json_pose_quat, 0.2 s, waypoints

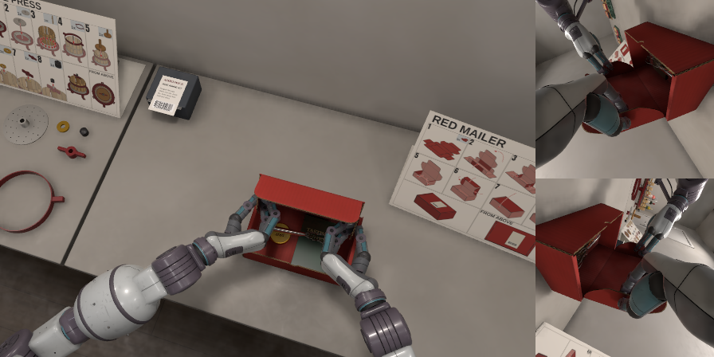R 722 -142 986, 97 4 -24, -4 100 1, 0, tips 22 44 152, 30 63 154, 6 64 152. L 712 85 986, 97 9 -24, -10 100 -1, 0, tips 22 -50 152, 30 -68 155, 6 -73 153. Base. Camera 325 -127 2194, 35 16 -92, 35 -94 -3
{"right": {"position": [0.722, -0.142, 0.986], "rotation": [0.615, -0.012, 0.788, 0.016], "gripper": 0.000, "thumb": [0.022, 0.044, 0.152], "index": [0.030, 0.063, 0.154], "middle": [0.006, 0.064, 0.152]}, "left": {"position": [0.712, 0.085, 0.986], "rotation": [0.617, -0.041, 0.785, 0.028], "gripper": 0.000, "thumb": [0.022, -0.050, 0.152], "index": [0.030, -0.068, 0.155], "middle": [0.006, -0.073, 0.153]}, "base": [0.000, 0.000, 0.000]}

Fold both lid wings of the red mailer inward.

{"right": {"position": [0.712, -0.143, 0.978], "rotation": [0.627, -0.011, 0.779, 0.013], "thumb": [0.022, 0.057, 0.148], "index": [0.029, 0.052, 0.149]}, "left": {"position": [0.702, 0.084, 0.976], "rotation": [0.627, -0.038, 0.777, 0.031], "thumb": [0.023, -0.061, 0.147], "index": [0.029, -0.057, 0.150], "middle": [0.006, -0.074, 0.153]}}
